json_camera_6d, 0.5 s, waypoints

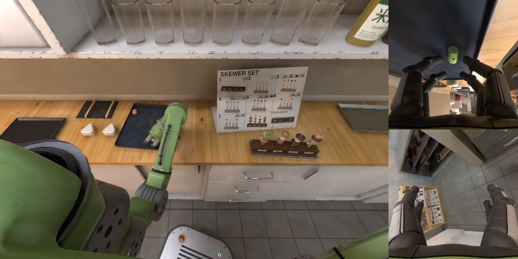R 641 431 381, 43 89 14, -70 23 68, 126, tips 18 -74 147, 18 74 147, -18 74 147, -18 -74 147. L -206 40 768, -56 38 74, -26 76 -59, 36, tips 18 25 147, 18 -27 147, -18 -21 146, -18 21 146. Base. Head 19 52. Camera 666, 0 -61 -79
{"right": {"position": [0.641, 0.431, 0.381], "rotation": [-0.574, 0.389, -0.720, -0.698, 0.226, 0.679], "gripper": 0.126, "thumb": [0.018, -0.074, 0.147], "index": [0.018, 0.074, 0.147], "middle": [-0.018, 0.074, 0.147], "ring": [-0.018, -0.074, 0.147]}, "left": {"position": [-0.206, 0.040, 0.768], "rotation": [0.787, 0.524, 0.326, -0.264, 0.763, -0.590], "gripper": 0.036, "thumb": [0.018, 0.025, 0.147], "index": [0.018, -0.027, 0.147], "middle": [-0.018, -0.021, 0.146], "ring": [-0.018, 0.021, 0.146]}, "base": [0.000, 0.000, 0.000], "head": [0.340, 0.912]}

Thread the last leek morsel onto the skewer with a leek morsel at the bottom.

{"right": {"position": [0.641, 0.430, 0.381], "rotation": [-0.574, 0.390, -0.720, -0.698, 0.226, 0.679], "gripper": 0.126, "thumb": [0.018, -0.074, 0.147], "index": [0.018, 0.074, 0.147], "middle": [-0.018, 0.074, 0.147], "ring": [-0.018, -0.074, 0.147]}, "left": {"position": [-0.206, 0.016, 0.744], "rotation": [0.704, 0.680, 0.204, -0.506, 0.682, -0.527], "gripper": 0.048, "thumb": [0.018, 0.032, 0.147], "index": [0.018, -0.032, 0.147], "middle": [-0.018, -0.032, 0.146], "ring": [-0.018, 0.032, 0.146]}, "base": [0.000, 0.000, 0.000], "head": [0.342, 0.912]}
